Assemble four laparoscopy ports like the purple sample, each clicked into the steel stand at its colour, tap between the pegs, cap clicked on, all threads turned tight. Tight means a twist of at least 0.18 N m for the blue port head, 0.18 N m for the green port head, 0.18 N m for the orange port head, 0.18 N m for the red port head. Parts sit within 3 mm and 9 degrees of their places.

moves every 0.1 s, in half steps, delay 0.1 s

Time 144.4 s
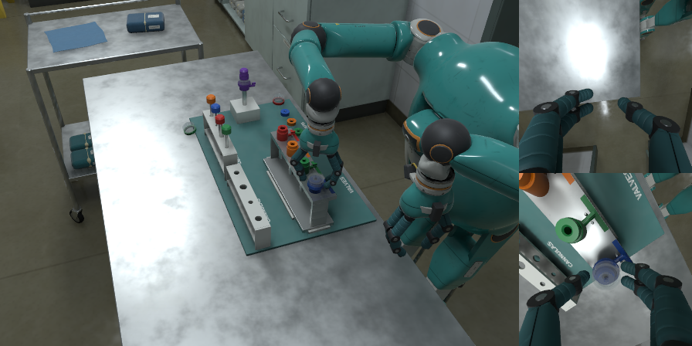C541 R535697477500600500600500494044t500469645i512530647m488530647e533644552 L573673404500600500599500513034t500526645i512475647m488475646e640631377

R501500498502386501500
R501500498499386502500
R501500498499386502500
R500500500499386502500
R502500499500386500500
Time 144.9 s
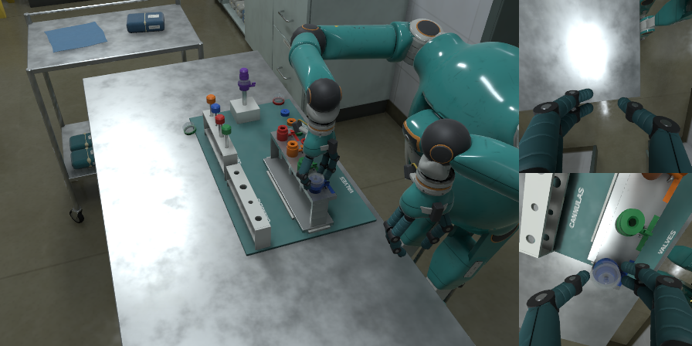C541 R535697477500600500555500584044t500469645i512530647m488530647e533645552 L573673404500600500599500513034t500526645i512475647m488475646e640631377

R502500501500386500500
R502500501500386500500
R502500501499386502500
R502500501499386502500
R502500501499388502500
